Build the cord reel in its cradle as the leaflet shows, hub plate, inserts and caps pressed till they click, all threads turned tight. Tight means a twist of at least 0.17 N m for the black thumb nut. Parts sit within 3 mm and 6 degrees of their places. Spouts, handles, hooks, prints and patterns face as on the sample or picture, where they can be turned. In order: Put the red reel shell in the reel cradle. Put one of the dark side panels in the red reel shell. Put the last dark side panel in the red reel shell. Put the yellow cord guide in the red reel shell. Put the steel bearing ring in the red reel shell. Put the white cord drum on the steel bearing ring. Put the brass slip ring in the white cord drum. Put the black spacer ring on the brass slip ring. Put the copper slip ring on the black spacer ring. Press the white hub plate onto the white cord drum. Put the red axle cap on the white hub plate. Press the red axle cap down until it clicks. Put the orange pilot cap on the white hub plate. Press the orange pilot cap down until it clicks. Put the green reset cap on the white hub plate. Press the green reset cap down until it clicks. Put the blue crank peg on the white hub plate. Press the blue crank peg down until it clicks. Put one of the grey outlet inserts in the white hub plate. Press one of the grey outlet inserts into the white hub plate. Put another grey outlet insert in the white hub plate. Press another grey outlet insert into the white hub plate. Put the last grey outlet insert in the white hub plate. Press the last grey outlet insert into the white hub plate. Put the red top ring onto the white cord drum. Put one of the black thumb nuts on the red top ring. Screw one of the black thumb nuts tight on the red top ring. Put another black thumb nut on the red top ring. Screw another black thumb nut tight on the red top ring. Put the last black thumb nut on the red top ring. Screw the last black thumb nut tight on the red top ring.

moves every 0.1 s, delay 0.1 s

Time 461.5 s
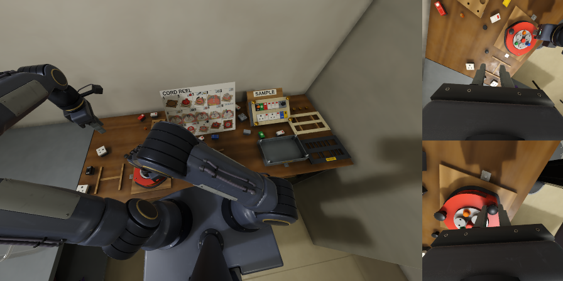C560 R432680301500600500556500417023e478562279 L385620332500600500557500418031e402540258

hold
R501500500500496500500
R501500500500478500500
R502499500500458500500
R501499500500449500500e508499523
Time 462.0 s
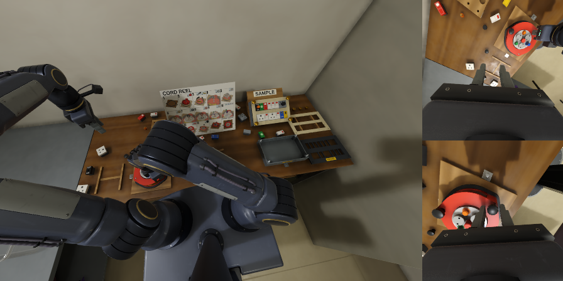C560 R432681301500600500567500426031e479562281 L385620332500600500557500418031e402540258

R501499499500448500500
R501499499500447501500
R501499499500448500500
R501499499500448500500
R501500499500447500500
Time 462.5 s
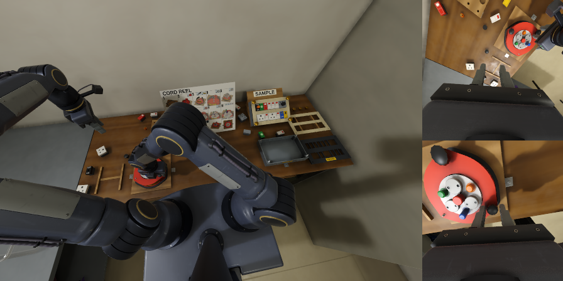C560 R432680301500600500599500514031e483562292 L385621332500600500557500418031e402540258

R502500500500449500500
R501499500500449500500
R501499499500449500500
R501500499500449500500
R501500499500448500500
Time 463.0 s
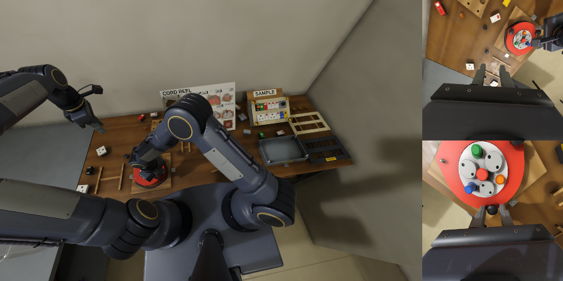C560 R432680301500600500543500590031e486565302 L385621332500600500557500418031e402540258

R501499499500448500500
R501499499500448500500e508512520
R501500499500449500500
R501500500500449500500
R501499499500448500500
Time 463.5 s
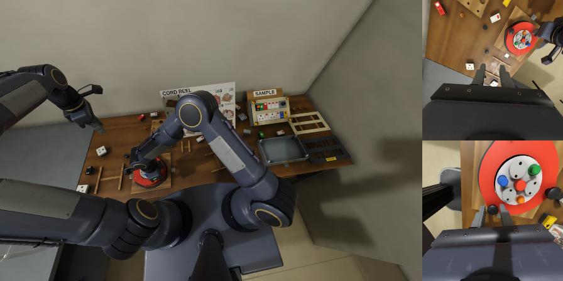C560 R432680301500600500448500586031e490570312 L385620332500600500557500418031e402540258

R501499499500449500500
R501499499500447501500
R501500499500447500500
R502500499500448500500
R501499500500449500500
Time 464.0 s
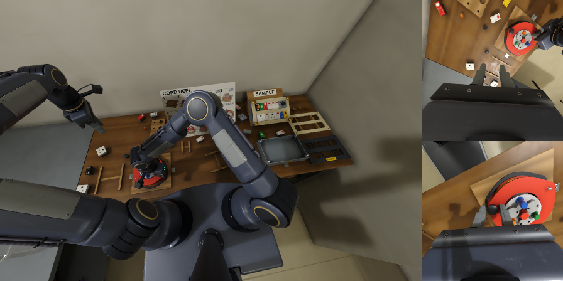C560 R432680301500600500400500503031e493576319 L385620332500600500557500418031e402540258

R501499499500448500500
R501500499500447500500
R501500499500447500500e505514511
R501499499500448500500
R501499500500453500500
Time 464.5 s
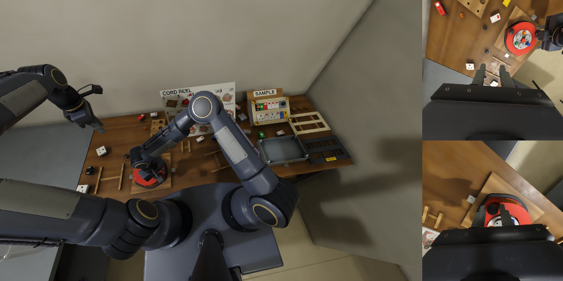C560 R432680301500600500442500419031e496583325 L385620332500600500557500418031e402540258

R501500500500471500500
R501500499500489501500
hold
R501499499500500500480
hold
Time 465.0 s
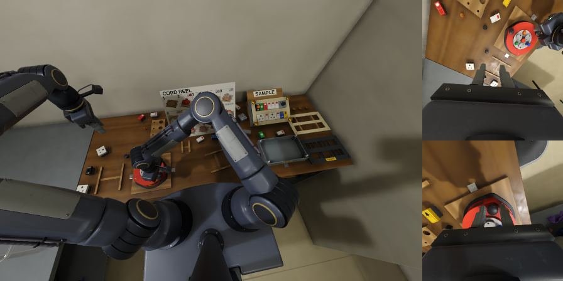C560 R432681301500600500484500401031e497585327 L385621332500600500557500418031e402540258

R501499499
hold
hold
hold
R501499499500504500500
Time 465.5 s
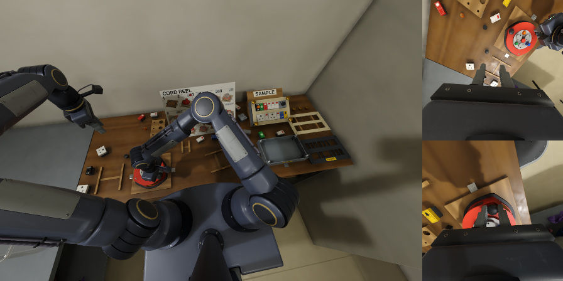C560 R432681301500600500484500401023e497585327 L385621332500600500557500418031e402540258

R501499499500522500500
R501499499500541500500
R501499499500550500500e498492495
R501499499500552500500
R501499499500552500500
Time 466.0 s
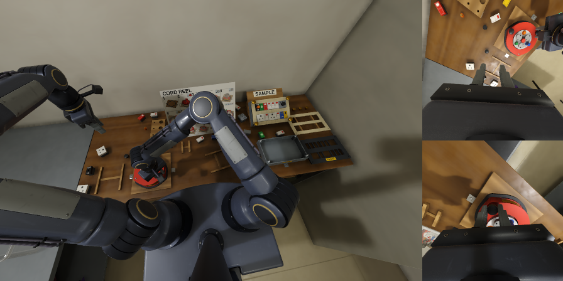C560 R432681301500600500430500429023e496582325 L385621332500600500557500418031e402540258

R501499499500551500500
R501499499500553500500
R501499499500553500500
R501499499500552500500e496490490
R501499499500553500500
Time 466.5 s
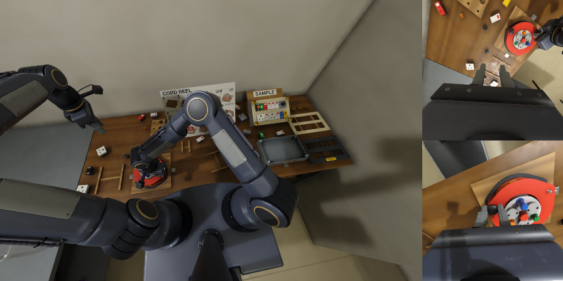C560 R432681301500600500402500519023e493576319 L385621332500600500557500418031e402540258

R501499499500552500500
R501499499500553500500
R501499499500552500500
R501499499500552500500
R501499499500552500500
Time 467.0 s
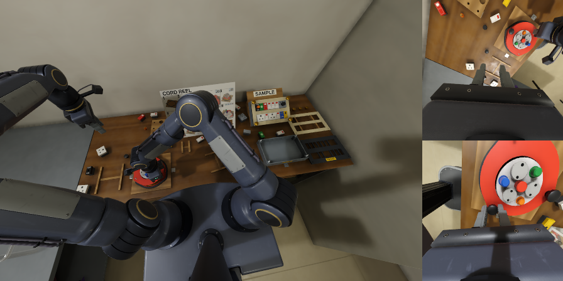C560 R432681301500600500462500593023e490570312 L385621332500600500557500418031e402540258

R501499499500551500500e494493486
R501499499500552500500
R501499499500551500500
R501499499500551500500
R501499499500552500500
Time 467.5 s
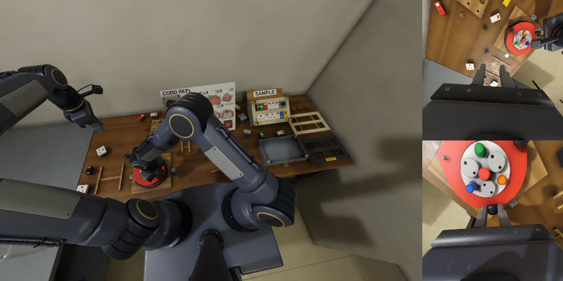C560 R432681301500600500555500583023e487565303 L385621332500600500557500418031e402540258

R501499499500553500500
R501499499500552500500
R501499499500551500500
R501499499500553500500
R501499499500551500500
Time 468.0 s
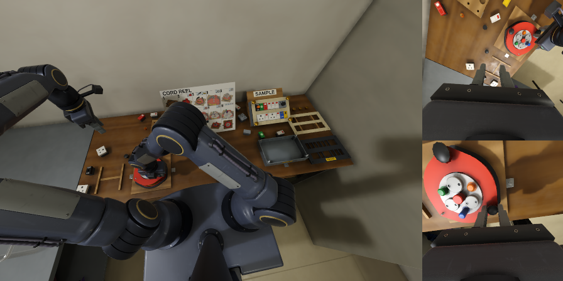C560 R432681301500600500600500499023e482562291 L385621332500600500557500418031e402540258

R501499499500552500500
R501499499500552500500e493501484
R501499499500549500500
R501499499500529500500
R501499499500510500500
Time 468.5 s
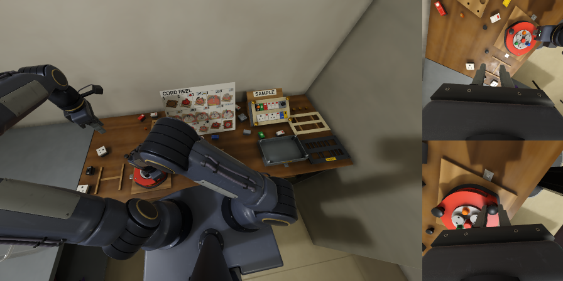C560 R432681301500600500560500420023e479562281 L385621332500600500557500418031e402540258

hold
hold
R501499499500500500510
R501499499500500500508
hold
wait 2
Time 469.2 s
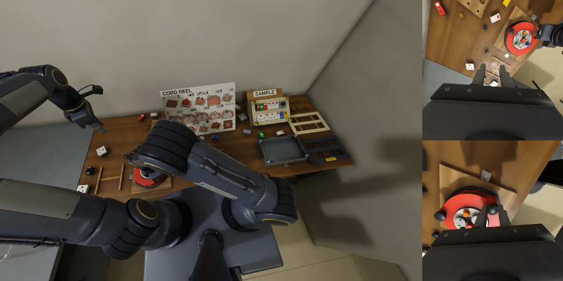C560 R432681301500600500556500417030e478562280 L385621332500600500557500418031e402540258

hold
R502499500500496500500
R502500500500478500500
R501500499500458500500
R501499499500449500500
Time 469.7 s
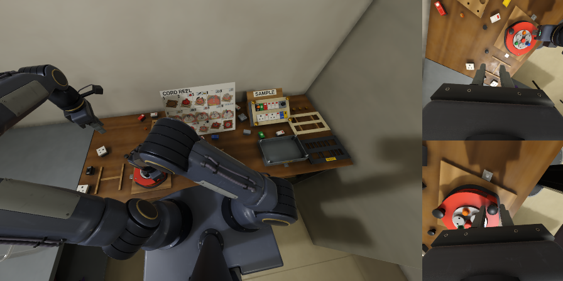C560 R432681301500600500567500426031e479562282 L385621332500600500557500418031e402540259

R501499500500448500500
R501499500500449500500
R501499499500449500500
R501499499500448500500
R501499499500447500500
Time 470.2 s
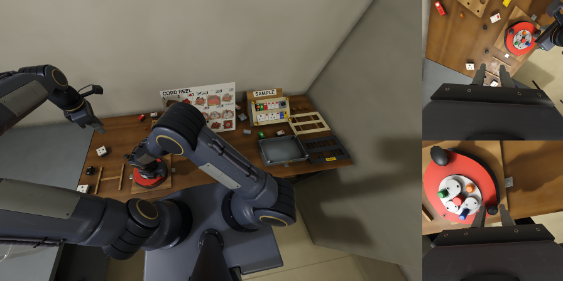C560 R432681301500600500599500514031e483562293 L385621332500600500557500418031e402540258

R501499499500448500500
R501500499500449500500
R501500499500449500500
R501499499500449500500
R501499499500448500500e508511522
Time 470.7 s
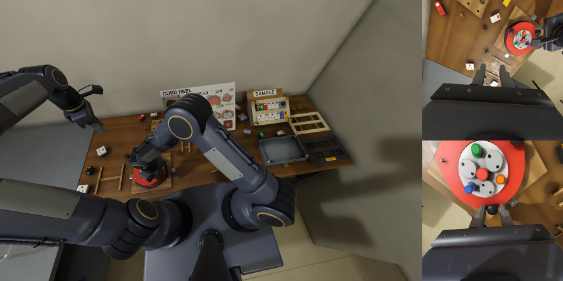C560 R432681301500600500543500590031e486565303 L385621332500600500557500418031e402540258

R501500500500448500500
R501500500500449500500
R501499499500448500500
R501499499500448500500
R501500499500448500500
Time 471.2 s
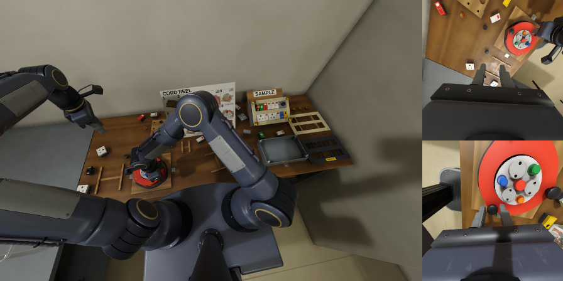C560 R432681301500600500448500585031e490571313 L385621332500600500557500418031e402540258

R501500499500448500500
R501499499500448500500
R501499499500449500500
R501499499500448500500
R501500500500447501500
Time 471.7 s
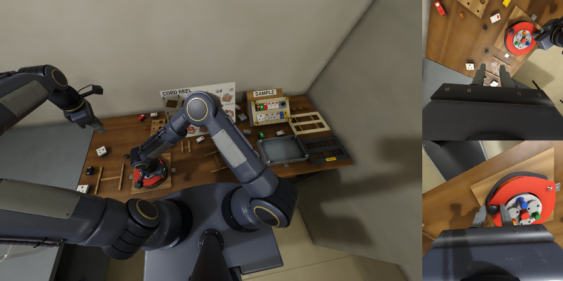C560 R432681301500600500400500505031e493577320 L385621332500600500557500418031e402540258

R502500500500448500500e506514512
R502499499500448500500
R501499499500449500500
R501500499500448500500
R500500499500452500500
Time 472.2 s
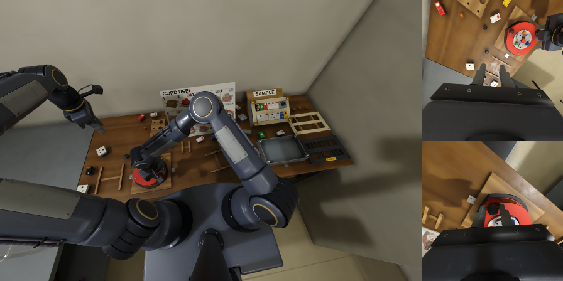C560 R432681301500600500441500419031e496583325 L385621332500600500557500418031e402540258

R501499499500471500500
R501499499500489501500
hold
R501499500500500500480
hold
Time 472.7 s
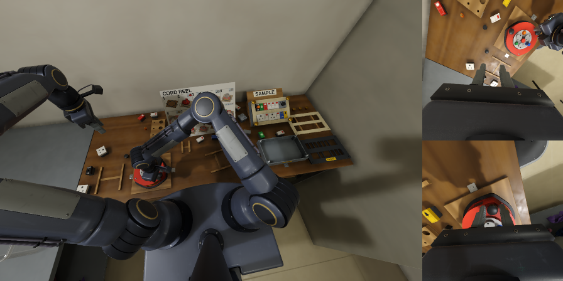C560 R432681301500600500485500401031e497585327 L385621332500600500557500418031e402540258

hold
hold
hold
hold
R501500499500504500500
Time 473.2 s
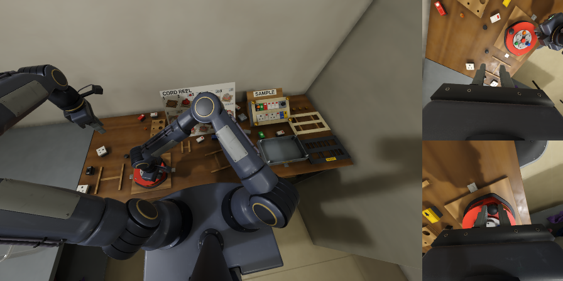C560 R432681301500600500484500401023e497585327 L385621332500600500557500418031e402540258

R501500499500522500500e499499499
R501500499500542500500
R501500499500551500500
R501500499500552500500
R501500499500551500500
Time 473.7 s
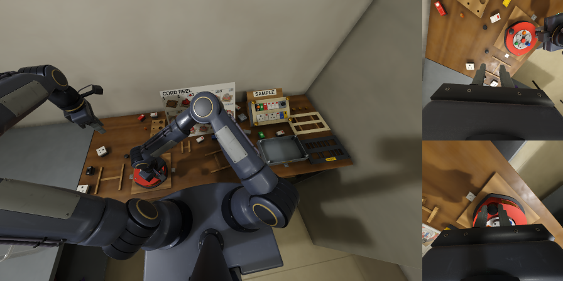C560 R432681301500600500437500423023e496583325 L385621332500600500557500418031e402540258

R501500499500552500500e496492492
R501500499500551500500
R501500499500553500500
R501500499500552500500
R501500499500553500500
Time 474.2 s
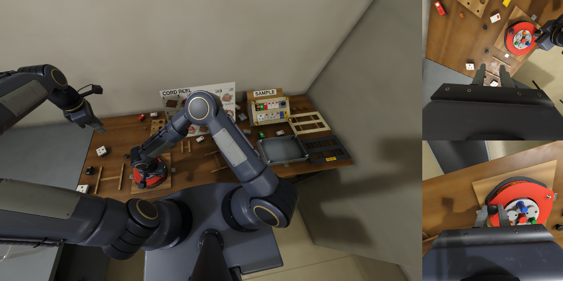C560 R432681301500600500400500508023e493576320 L385621332500600500557500418031e402540258

R501500499500552500500
R501500499500552500500e494491488
R501500499500552500500
R501500499500553500500
R501500499500552500500
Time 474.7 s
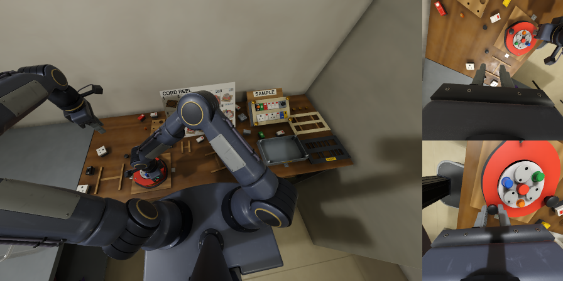C560 R432681301500600500453500588023e490570313 L385621332500600500557500418031e402540258

R501500499500551500500
R501500499500552500500
R501500499500552500500
R501500499500552500500
R501500499500552500500e493496485
